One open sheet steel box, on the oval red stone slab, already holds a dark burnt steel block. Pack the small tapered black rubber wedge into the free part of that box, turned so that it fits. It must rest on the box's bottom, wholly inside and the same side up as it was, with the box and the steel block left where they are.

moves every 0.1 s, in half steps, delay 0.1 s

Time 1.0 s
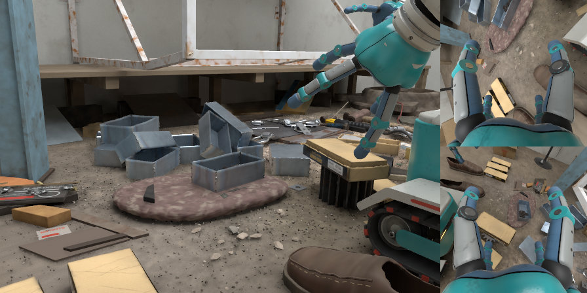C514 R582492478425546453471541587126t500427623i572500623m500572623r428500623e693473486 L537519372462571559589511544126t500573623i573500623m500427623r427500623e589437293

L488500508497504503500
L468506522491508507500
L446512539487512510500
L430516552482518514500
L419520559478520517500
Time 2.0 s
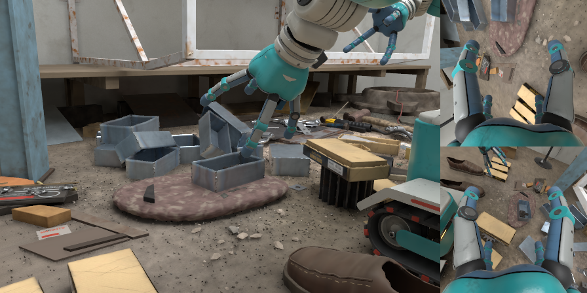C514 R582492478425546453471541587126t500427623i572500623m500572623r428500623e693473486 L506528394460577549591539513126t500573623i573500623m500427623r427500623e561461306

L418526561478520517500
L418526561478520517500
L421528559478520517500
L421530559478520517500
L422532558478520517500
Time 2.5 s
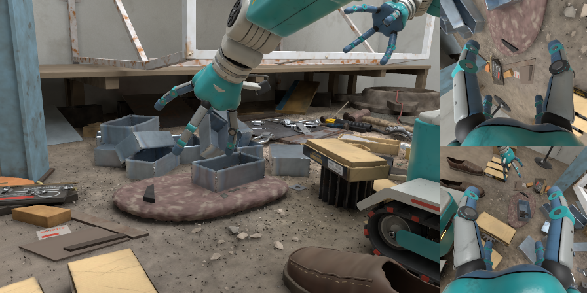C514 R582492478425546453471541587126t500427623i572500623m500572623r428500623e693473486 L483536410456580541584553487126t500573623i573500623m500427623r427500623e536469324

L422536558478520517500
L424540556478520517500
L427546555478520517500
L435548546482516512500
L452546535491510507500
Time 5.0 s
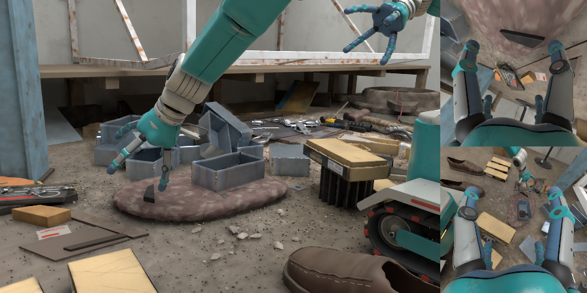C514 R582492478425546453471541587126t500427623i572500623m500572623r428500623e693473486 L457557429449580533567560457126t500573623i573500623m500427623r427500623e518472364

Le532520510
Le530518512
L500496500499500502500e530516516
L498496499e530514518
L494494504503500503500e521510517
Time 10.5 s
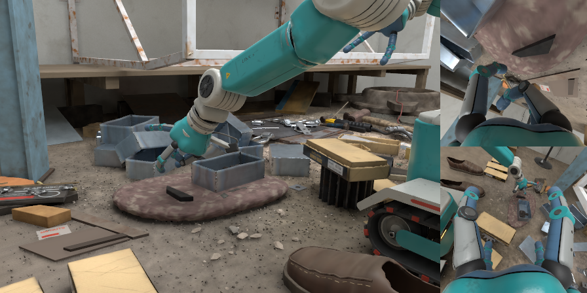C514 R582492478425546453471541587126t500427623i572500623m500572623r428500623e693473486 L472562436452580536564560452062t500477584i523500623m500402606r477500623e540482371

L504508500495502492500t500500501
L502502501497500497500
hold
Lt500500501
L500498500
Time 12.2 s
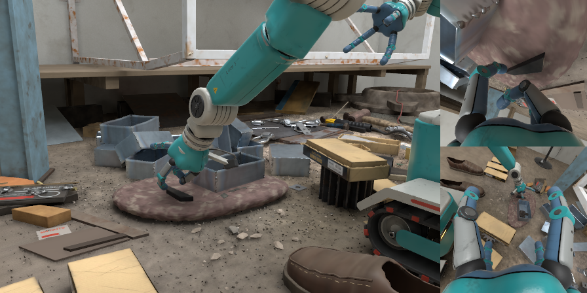C514 R582492478425546453471541587126t500427623i572500623m500572623r428500623e693473486 L473572437462583540558555440062t500477585i523500623m500402606r477500623e530477379

L499508497500506500500t500500499
L497502497
hold
hold
hold
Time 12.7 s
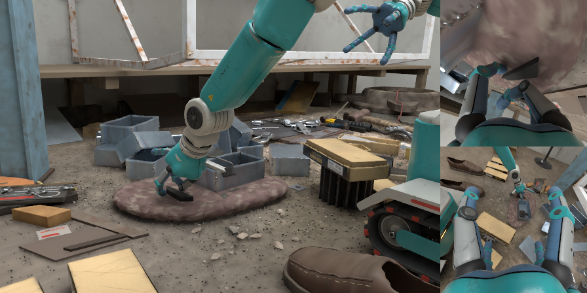C514 R582492478425546453471541587126t500427623i572500623m500572623r428500623e693473486 L473575437463583541555555437062t500477584i523500623m500402606r477500623e526474384

Lt500500501
hold
L502496501
L504496501
hold
Lt500500499
hold
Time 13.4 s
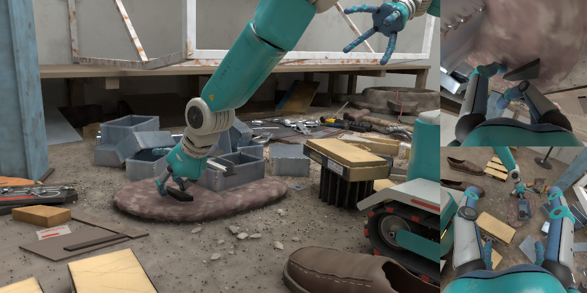C514 R582492478425546453471541587126t500427623i572500623m500572623r428500623e693473486 L473575437464583541555555437062t500477585i523500623m500402606r477500623e526474384

Li492500500r508500500
Li494500501r506500501
Li494500501r506500501
Lt500500501i492500499r508500499
hold
hold
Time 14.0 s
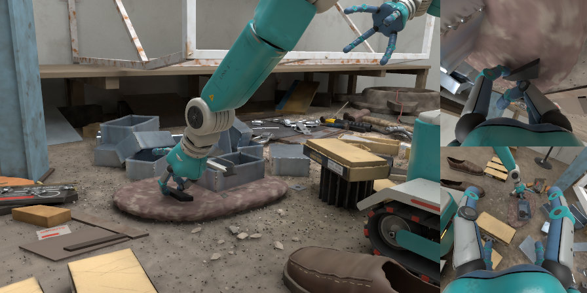C514 R582492478425546453471541587126t500427623i572500623m500572623r428500623e693473486 L473575437464583541555555437062t500477585i515500624m500402606r485500624e526474384

Li496500499r504500499
Li494500498r506500498
Li492500497r508500497
Li490500496r510500496
Li489500495r512500495
Li487500494r513500494
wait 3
L500496500
L498496499
hold
hold
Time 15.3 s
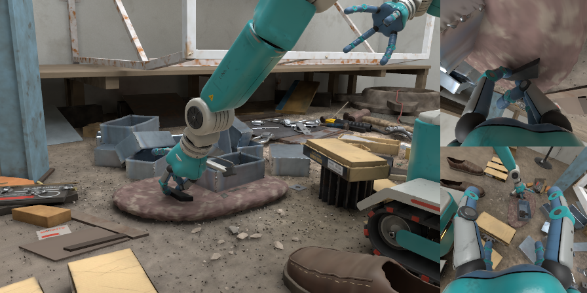C514 R582492478425546453471541587126t500427623i572500623m500572623r428500623e693473486 L473575437463583541555555437062t500476585i513500624m500402606r487500624e526474384

hold
hold
L505478504501502498500
L503456503500504500500
L500442500492512503500
L506440507487522506500
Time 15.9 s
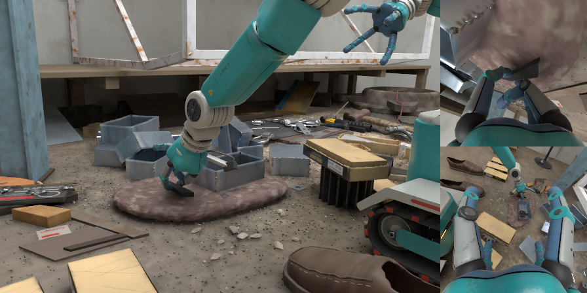C514 R582492478425546453471541587126t500427623i572500623m500572623r428500623e693473486 L473571437465584542554555437062t500476585i513500624m500402606r487500624e528477376

L515444517484530507500
L525452525483532506500
L532462534483530504500
L537472538483530504500
L537480542483530504500
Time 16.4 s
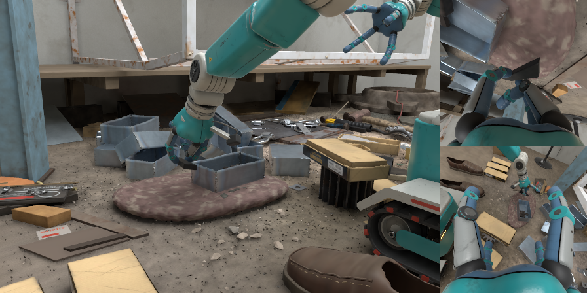C514 R582492478425546453471541587126t500427623i572500623m500572623r428500623e693473486 L478558442470588537534546418062t500477585i513500624m500402606r487500624e526477368

L539486543483530504500
L541494544483530504500
L539498543483530506500
L533498536485524505500
L526500527489520502500
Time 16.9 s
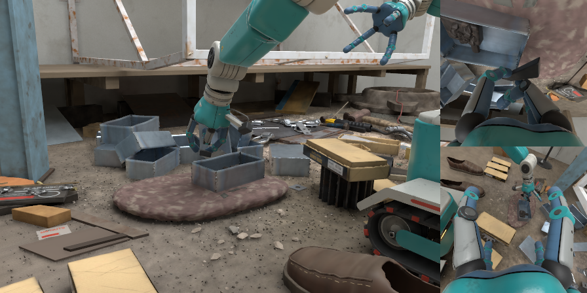C514 R582492478425546453471541587126t500427623i572500623m500572623r428500623e693473486 L488556454476592531507533406062t500477585i513500624m500402606r487500624e525475377

L519500518491514501500
L511500511493510502500
L506500507
L503500503
hold
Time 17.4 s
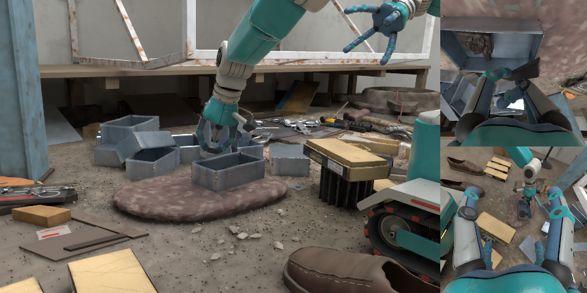C514 R582492478425546453471541587126t500427623i572500623m500572623r428500623e693473486 L493557458478594526495525403062t500476585i513500624m500402606r487500624e525474383

hold
hold
L503502503
L504512506497498501500
L502524505
L500532500
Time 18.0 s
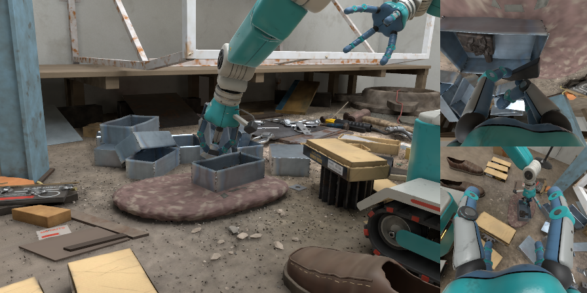C514 R582492478425546453471541587126t500427623i572500623m500572623r428500623e693473486 L494559459478594525495525403062t500476585i513500624m500402606r487500624e526474386

L500532500
L500524500
L500520500
L499520497
L500516500
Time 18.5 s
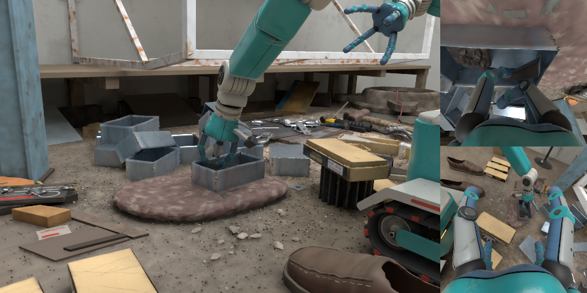C514 R582492478425546453471541587126t500427623i572500623m500572623r428500623e693473486 L494567459478594525496524403062t500477585i513500624m500402606r487500624e529472394

L500512500
L498508499
L501508498
L500504500
L500502500
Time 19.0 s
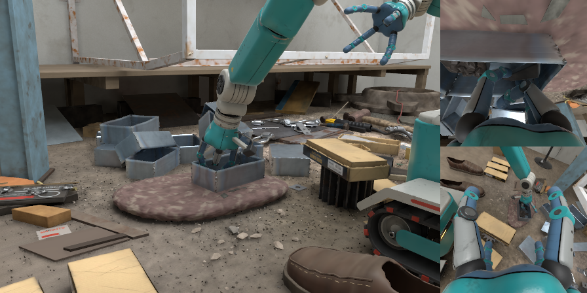C514 R582492478425546453471541587126t500427623i572500623m500572623r428500623e693473486 L494571459478594525495525403062t500477585i513500624m500402606r487500624e531469402

hold
hold
L501496498
hold
hold
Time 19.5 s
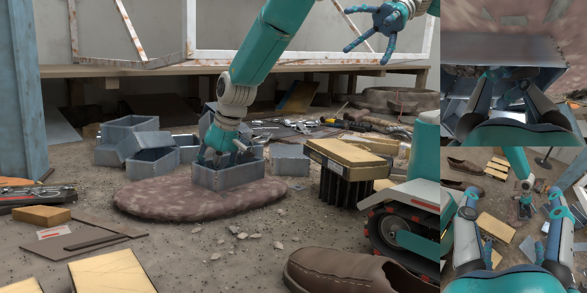C514 R582492478425546453471541587126t500427623i572500623m500572623r428500623e693473486 L494572459478594525495525403062t500476585i513500624m500402606r487500624e532468405

Li507500500r496500499
Li506500500r494500500
Li506500500r494500500
Li507500500r496500500
Lr501500500
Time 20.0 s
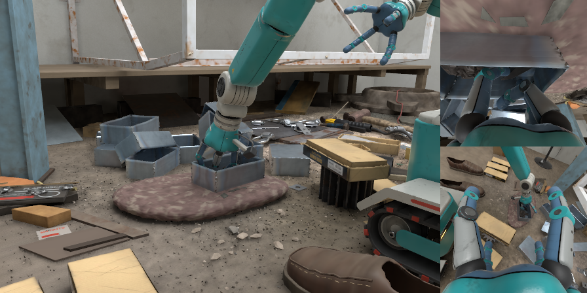C514 R582492478425546453471541587126t500427623i572500623m500572623r428500623e693473486 L494572459478594525496524403062t500477585i518500624m500402606r483500624e532468404

hold
Lr503500500
hold
hold
L500492500
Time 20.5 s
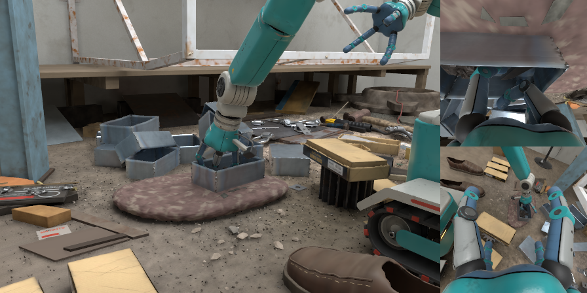C514 R582492478425546453471541587126t500427623i572500623m500572623r428500623e693473486 L494572459478594525496524403062t500477585i523500624m500402606r484500624e531468404

L500484500
L501476498i500500499
L501466498
L503454499
L501444498
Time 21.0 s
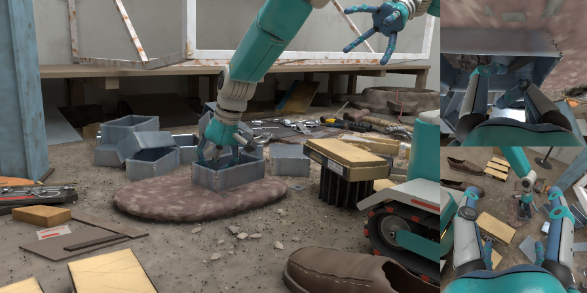C514 R582492478425546453471541587126t500427623i572500623m500572623r428500623e693473486 L493568459478594525496524403062t500477585i523500623m500402606r485500624e529472395

L500434500
L502432501
L502454501
L500482500
hold
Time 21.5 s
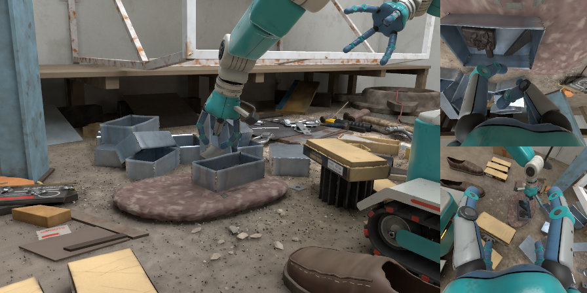C514 R582492478425546453471541587126t500427623i572500623m500572623r428500623e693473486 L494554459477594525495524403062t500476585i523500623m500402606r485500624e525474382

hold
hold
hold
L505476493507502503500t500520524i508500500m500555519r484500499
L512454485514502508500t500549536i516500500m500558517r476500499e494508440
L523442468519500512500t500567533i524500501m500542511r470500500
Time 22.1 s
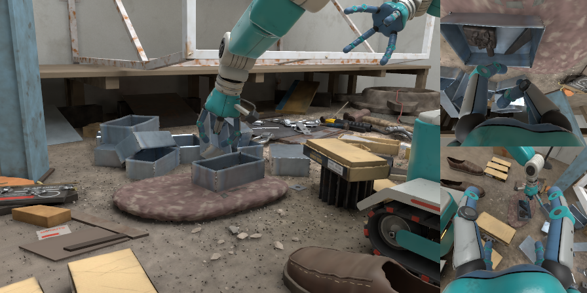C514 R582492478425546453471541587126t500427623i572500623m500572623r428500623e693473486 L494552459477594527495526404056t500479590i524500623m500410613r483500624e525474380

L535440454523500513500t500556517i527500500m500506500r469500500
L542444441524502516500t500545504i529500500m500484499r470500500
L546450436524502516500t500533500i528500499m500476499r471500499
L548456433524502516500t500521500i520500499
L547460435525502514500
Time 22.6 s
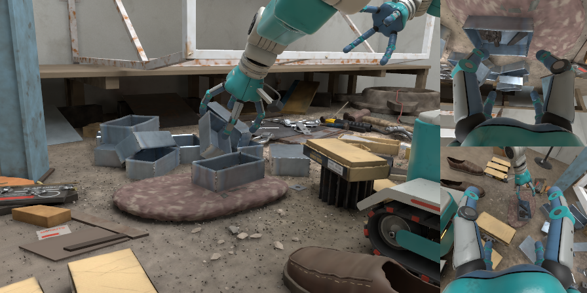C514 R582492478425546453471541587126t500427623i572500623m500572623r428500623e693472486 L503537447466583544489543411109t500560625i562500624m500437624r438500624e530477353

L541468443521502512500t500506499
L532474457517500511500t500503499
L518484477
L505494491504500501500
hold
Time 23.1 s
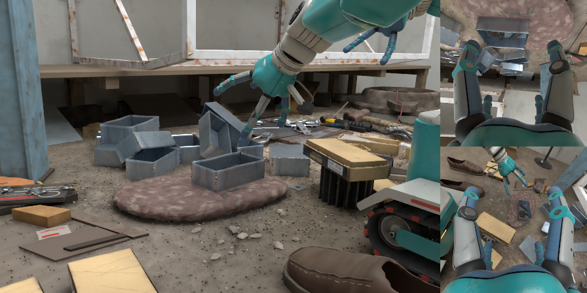C514 R582492478425546453471541587126t500427623i572500623m500572623r428500623e693473486 L512529434458571557483556419126t500572623i573500623m500427623r427500623e542476333

hold
hold
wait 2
L500500500
hold
hold
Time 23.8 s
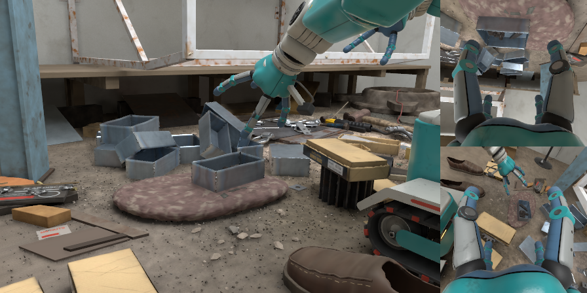C514 R582492478425546453471541587126t500427623i572500623m500572623r428500623e693472486 L512530434458570557483556419126t500572623i573500623m500427623r427500623e542476333

hold
hold
hold
hold
hold
